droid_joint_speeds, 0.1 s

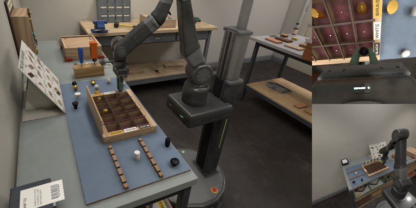R joints 11 29 101 1 49 -10, 453 -142 100, 1 1 -100, -3 -100 -1, 27. Torso joints 476. Base. Camera 781 896 660, -40 -75 -52, -90 44 6

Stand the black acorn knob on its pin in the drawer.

[0.08, 0.19, 0.20, 0.00, -0.39, -0.08, 1.00, 0.000, 0.000, 0.000, 0.00]
